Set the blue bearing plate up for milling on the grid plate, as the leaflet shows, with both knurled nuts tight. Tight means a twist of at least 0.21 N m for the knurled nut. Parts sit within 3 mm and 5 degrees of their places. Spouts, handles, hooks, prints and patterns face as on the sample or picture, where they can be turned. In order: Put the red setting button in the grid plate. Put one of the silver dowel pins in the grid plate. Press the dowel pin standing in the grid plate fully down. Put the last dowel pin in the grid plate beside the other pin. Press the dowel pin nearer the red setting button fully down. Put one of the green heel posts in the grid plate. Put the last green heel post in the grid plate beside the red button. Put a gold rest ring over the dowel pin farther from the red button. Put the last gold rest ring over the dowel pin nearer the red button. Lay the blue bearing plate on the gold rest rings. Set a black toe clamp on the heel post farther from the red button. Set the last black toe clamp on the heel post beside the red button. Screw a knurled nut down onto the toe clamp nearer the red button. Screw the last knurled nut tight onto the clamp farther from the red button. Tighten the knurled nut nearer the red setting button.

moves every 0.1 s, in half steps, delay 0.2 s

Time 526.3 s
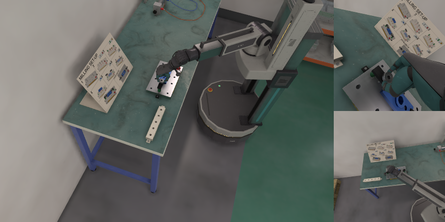C556 R517831530503600500401503513008t516528621i515569623m507532570r492529564l483531557e565782545

R500502506502610499500
R500504506503610497500
R501502504503600497500
R501502504502562499500
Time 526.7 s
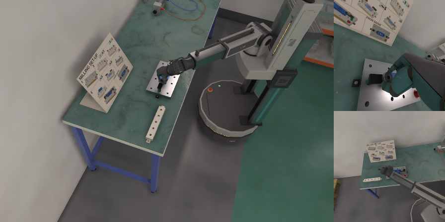C556 R517831531502600498442503582008t517527621i516568623m507532570r492529564l483531557e555781527

R500502503500524497500t498515496i502484497
hold
hold
R503504500t499512497i501488498
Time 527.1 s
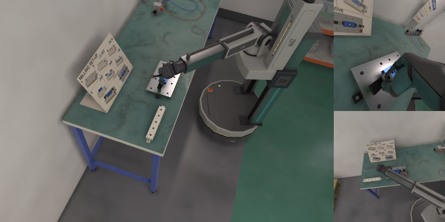C556 R517831531501600498487502599008t516526621i516567623m507532570r492529564l483531557e543781520

Rt500504499i501496499r500500499l500500501
Rt500499500i500500499r500500499l500500499
R502504499i500501500r499500500l501500500
R502502496t500499500r499500500l501500500
R505500490500498500500t500499500i499500500r500500501
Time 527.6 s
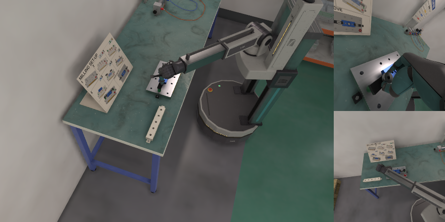C556 R517831531502600499488502599010t516525622i516568623m507532570r492529564l483531556e543781520

R524496479500486500500t500497500i500501500r501500500
R543494467500476500500t499493500i500503500m500500503r500500503l500500502
R540496458498472501500t499490500i500504500m500502509r499501507l500500508
R523496457498470501500t499488501i501504500m499503510r499501505l500500506
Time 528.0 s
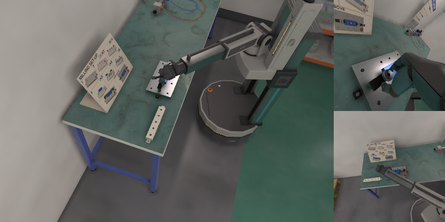C556 R519831529502600499483501599016t516524622i515578623m507532570r492529565l483531556e546781518

R499498464500468500500t500490500i502506499m499503511l500501509
R479500476499468498500t500494500m499502505r500501503
R466500494499470498500i502506500m500501503r500501503l500501505
R463500515500470500500m500501503r500501503l500502504
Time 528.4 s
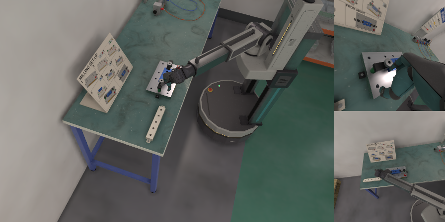C556 R525831520502600499462501592032t515512622i514583623m506534580r492530571l483531563e556781513

R474500535498470501500i501509499m500501503r500501503l500501502
R490500550498470501500i500510499m500501503l500501502
R513498552498470501500i499509498r500500502l500500502
R532500544500470500500i498504499
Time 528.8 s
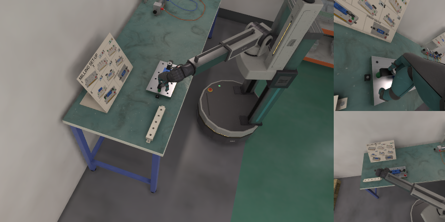C556 R519831521503600499442502581035t515509622i517584623m506536585r492531576l482532568e556781518

R542500525501470502500i499498500m500500501
R545500507500472500500i499495501l500500501
R537500487500472500500i499494501
R524502472500470500500i500492501
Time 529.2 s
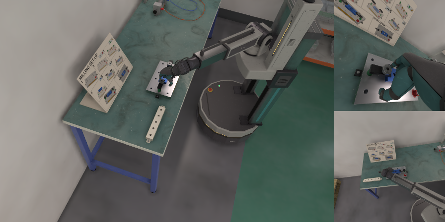C556 R525831529503600500424502565040t515509622i516592622m506536586r492531578l482532570e566781530

R501502467500470500500i502492501
R478502468497468500500i503494501
R463502490497468500500
R459500514498470501500i501502500
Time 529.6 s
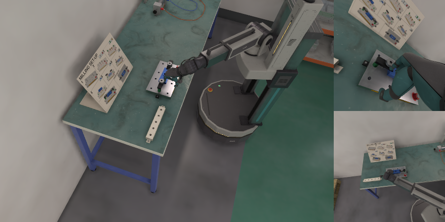C556 R530831525502600501412502547036t515509622i514583623m506536587r492531578l481532570e574782531

R466498534500470500500i500505500
R479500549500470500500i499508499
R498500557500472500500i498509499
R518500555500472500500
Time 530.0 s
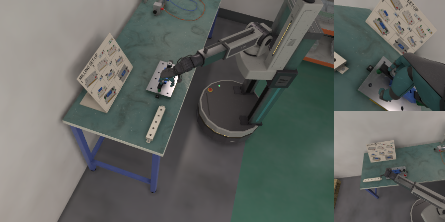C556 R523831525503600501403502525033t515509622i518579623m506536587r492531578l481532570e569782537

R534500537500472500500i498498500
R541502518500472500500i498496500
R536502496500472500500i499494501
R523500478499470498500i501493501
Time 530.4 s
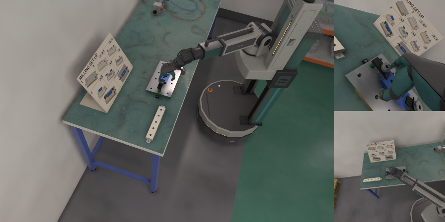C556 R526831535502600501400502502040t515509622i515592622m506536587r492531578l481532570e573782551

R503500466497468500500
R481502469500468500500
R463502487499470498500i501503500
R453500506499470498500i501506499
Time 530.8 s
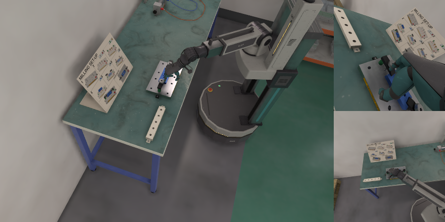C556 R531831532502600502402502480035t515509622i514582623m506536587r492531578l481532570e578782554

R455500527500470500500i500507499
R464502544500472500500
R483502554499472498500i498500500
R504500554500472500500i498495500
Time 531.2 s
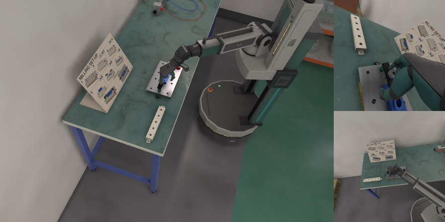C556 R523831531502600502410502457037t515509622i517586622m506536587r492531578l481532570e568782558

R524500540500472500500i499491501
R534502521499470498500i500488501
R533502498499470498500i502489501
R523500481500470500500i502492501
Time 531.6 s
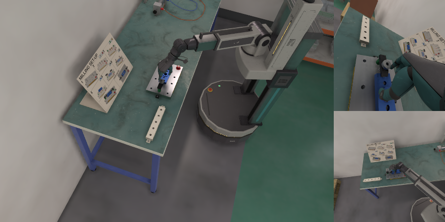C556 R523831541501600502421502439038t515509622i513588622m506536587r492531578l481532570e565782570

R502500472500470500500i501502500
R481500469499470498500i500507500
R463500479499472498500i500508500
R452500493500472500500i499509500
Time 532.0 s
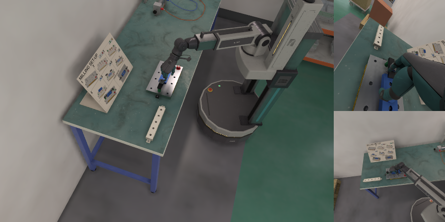C556 R528831538500600502437502422033t515509622i516578623m506536587r492531578l481532570e565783571

R448500516500472500500i498508499
R452500533500474500500i497503499
R463500531500484500500
R474500522i498498500
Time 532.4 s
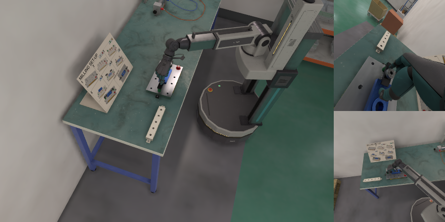C556 R519832535500600502457502410038t515509622i516589622m506536587r492531578l481532570e551782570

R486500509i500497500
hold
R498500501500500500500
hold
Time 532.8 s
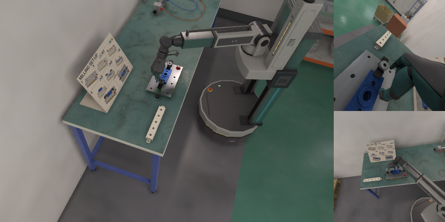C556 R514832540500600502464502407038t515509622i514588622m506536587r492531578l481532570e544782574

R502498506
R514498520500496500500
R527498532500492500500
R536498527500490500500
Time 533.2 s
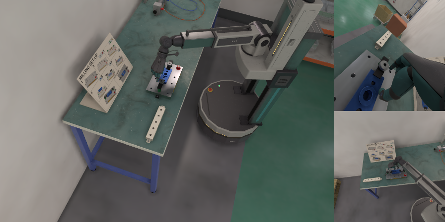C556 R514832540500600502464502407037t515509622i515586622m506536587r492531578l481532570e544782574

R539498512500490500500i501499501
R536500490499490498500
R527500477499490498500i502502500
R511500467502488499500i502504500
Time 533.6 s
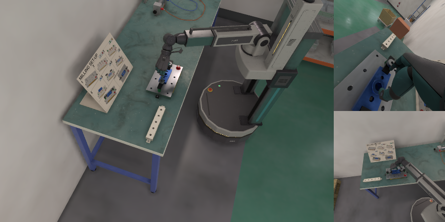C556 R522831545500600502470502405035t515509622i514583623m506536587r492531578l481532570e550782579

R495500463502488499500
R476500468499490498500i500506499
R463500479499492498500i499506499
R456500498500492500500i498505499
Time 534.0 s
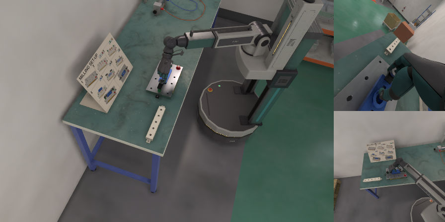C556 R523831537500600502479502402036t515509622i517584623m506536587r492531578l481532570e550782574

R459500516498490501500
R471500530498490501500i499500500
R484500540500490500500i499497500
R504500541500490500500i500496500
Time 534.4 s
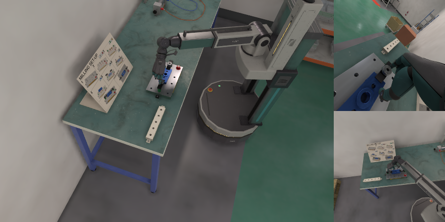C556 R515832537500600502486502401039t515509622i515591622m506536587r492531578l481532570e540782572

R521500534500490500500i500493501
R534500518500490500500i502493501
R543500498502488499500i503494501
R536502480502488499500
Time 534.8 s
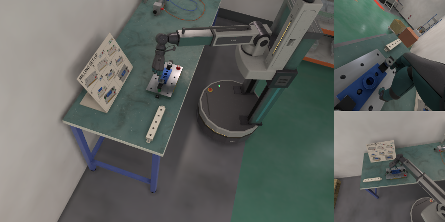C556 R517831546500600501493501400036t515509622i513584622m506536587r492531578l481532570e539782580

R524500469500490500500i502501500
R518496472i501503500
R516488481
R509476492i499502500
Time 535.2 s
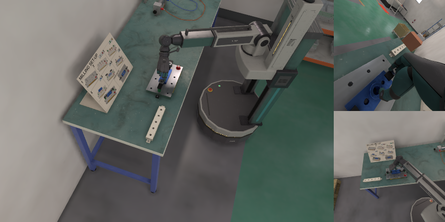C556 R523832541499600502500502400035t515509622i516582622m506536587r492531578l481532570e543782576

R503468500i499503500
R500478503
hold
R498498501
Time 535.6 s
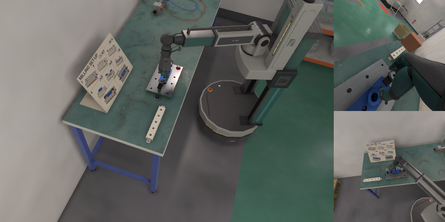C556 R525826539499600502500502400037t515509622i515585622m506536587r492531578l481532570e545778574

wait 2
Rt500498500i501502500m500502504
Rt500492501i503508499m499514520
Rt500486501i506514498m498533533
Rt500484500i504514497m500552530
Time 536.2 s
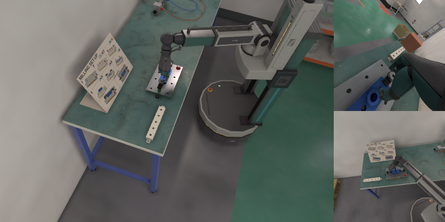C556 R525826539500600502500502400039t515508622i516588622m506537589r492531578l481532570e545778574

Rt500488499i502510497m501555516
Ri504505499m501538504
hold
hold
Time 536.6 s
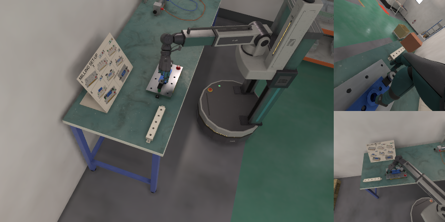C556 R525826539500600502500502400092t515491622i520603619m506594624r492531578l481532570e545778574

R484500487499498498500t500502500i501498501m500498500
R468502472t500506500i500495502m500494500
R466508466499498498500t500509500i500493502m500491500
R473516471499496498500t500510500i500491503m501490500
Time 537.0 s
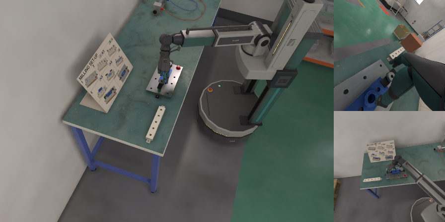C556 R522826536500600501501501400093t515491622i524603619m506603623r492531578l481532570e543778573

R481522484t500511500i500490502m501489500
R492526496497498500500t500511500i500491502m500489500
R498516501t500511500i500491501m500489500
Rt500509500i500491500m500489500
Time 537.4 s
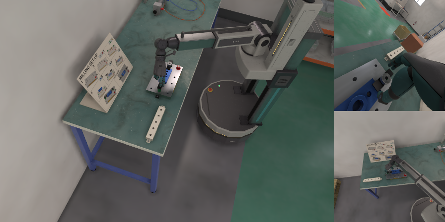C556 R517830531501600501503501400072t515504622i524591622m507590623r492531578l481532570e536780567

Rt500507500i500490500m500489500
Rt499505500i500489500m500489500
Rt499505500i500489500m500489500
Rt500506500i500489500m500489500
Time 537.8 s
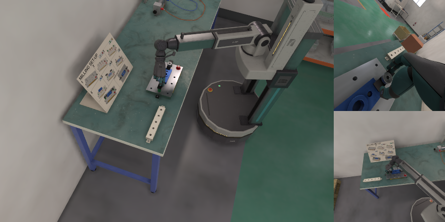C556 R517832531501600500503500400049t515514622i524580623m506576623r492531578l481532570e536783568

Rt500507500i500489500m500488500
Rt500507499i500489499m500499499
Rt500508500i500494500
Rt500510500i499499500
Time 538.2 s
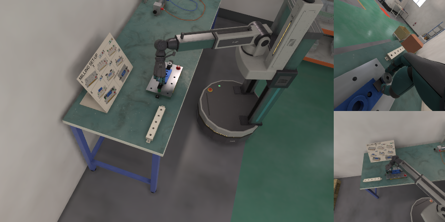C556 R517831531501600500503500400030t515521622i524566623m507567625r492531578l481532570e536783568

R498500504
Rt501509497i498491498m499491498r500500498l501500499
Rt502519492i498484496m499485495r500499496l502499496
Rt503527487i497479494m499481492
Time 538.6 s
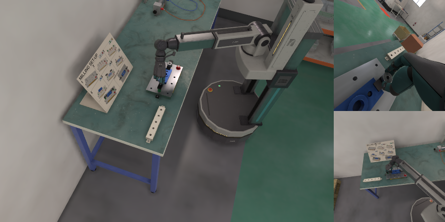C556 R517831531501600500503500400025t515527623i524567623m507569623r492531578l481532570e536783568

Rt503529487r500499496l502499496
R498500504t503531486i497480494m499482493r500499496l502499496
Rr500499496l501499496
Ri496481494r500499496l501499496
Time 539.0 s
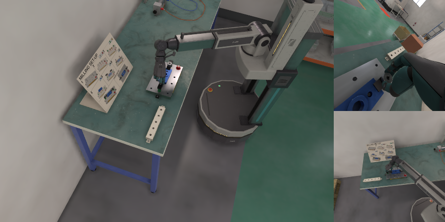C556 R518832531501600500503500400022t515528622i524564623m506566623r492530574l483531565e536783568

Rm501481492r500499496l501500497
Rm501481492r500499496l501500497
Rr500499496
Rr500499496l500501498
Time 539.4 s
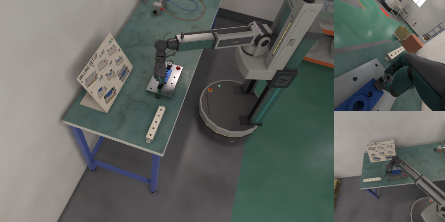C556 R518832531501600500503500400022t515528622i524563623m506566623r492529570l484530560e536783568

hold
Rr500500497l500501499
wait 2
R497500503500522500500r499500497
R497500503500542500500
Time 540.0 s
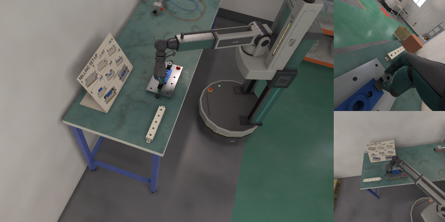C556 R518832531501600500503500400022t515528622i524563623m507566623r492528566l484531557e536783568

R498500504500548500500
R498500504500548500500
R498500504501548502500
R498500504501548502500
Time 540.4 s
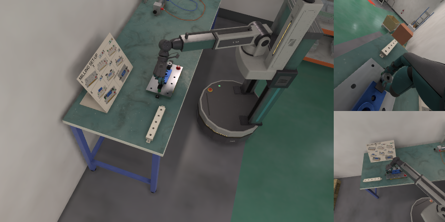C556 R518832531501600499474500403022t515528622i524563623m507566623r492528565l483531557e542783568

R498500504500548500500
R498500504500548500500
R498500504501548502500
R498498504503548500500
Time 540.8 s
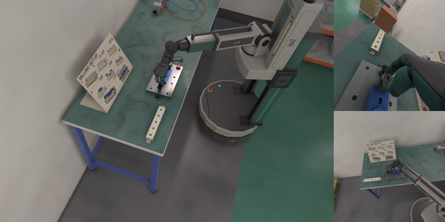C556 R518832531501600499441500419022t515528622i524563623m507567623r492528565l483531557e552783566

R498498504502548499500
R498500504500550500500
R498500504500550500500
R498498504500548500500
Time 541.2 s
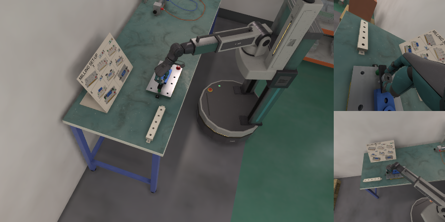C556 R517832530501600500416501445022t514528622i524563623m507567623r492528565l483531557e560783561

R498498507503548500500
R500500506503546500500t507530487r500501498
R500498506500536500500
R498498507500524500500t510530487i496483495m498479491
